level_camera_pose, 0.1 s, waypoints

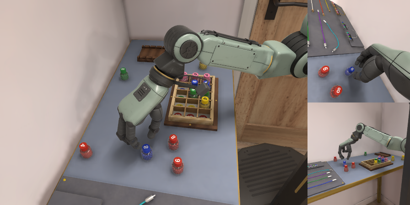R -67 498 366, -6 100 -3, -86 -7 -50, 26, tips 20 33 149, 30 78 150, 9 79 150, -14 49 79. Base. Camera 574, -6 71 70, 100 8 0
R483624342494600497414493450026t500500500i500500500m500500500r500500500 B500500500

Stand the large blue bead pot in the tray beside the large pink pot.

R484628340494600497414493450026i500501500 B499500500
